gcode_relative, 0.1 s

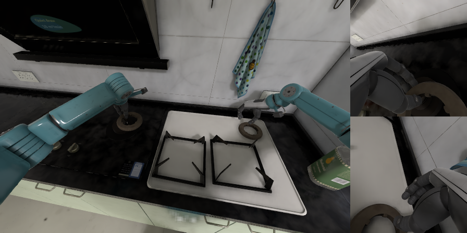R 642 -358 59, 0 0 -100, 77 64 0, 34, tips 15 22 124, 24 71 125, 6 72 125. L 625 244 108, 0 1 -100, -70 -71 0, 15, tips 16 -30 125, 24 -59 126, 6 -59 125. Base. Head 0 43. Camera 171 0 517, 73 0 -68, 0 -100 0

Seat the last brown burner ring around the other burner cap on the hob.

T1 G91 G1 X0.5 Y-0.5 Z-2.2 A-0.2 B0.0 C-1.0 S33.9
T2 G91 G1 X0.0 Y0.0 Z0.0 A0.0 B0.0 C0.0 S0.2
